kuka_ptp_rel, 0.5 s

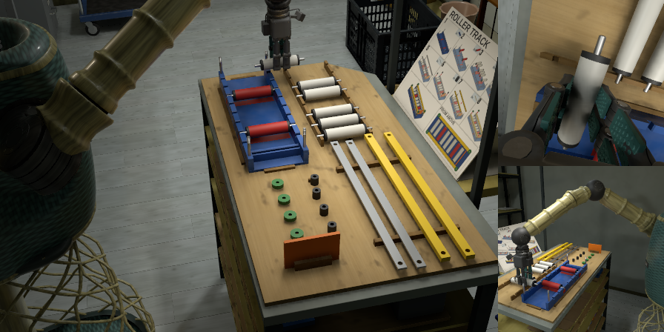R joints 124 -9 38 71 -31 -60 62, 827 180 97, 1 0 -100, -27 -96 0, 30. Torso joints 628. Base. Camera 11 -1339 989, 33 73 -60, 89 -45 -5

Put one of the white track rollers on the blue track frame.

PTP_REL {A1 4.89, A2 -1.94, A3 1.68, A4 10.31, A5 1.17, A6 5.56, A7 6.91}
GRIP(0.0)
SET_torso({t1 1.0})
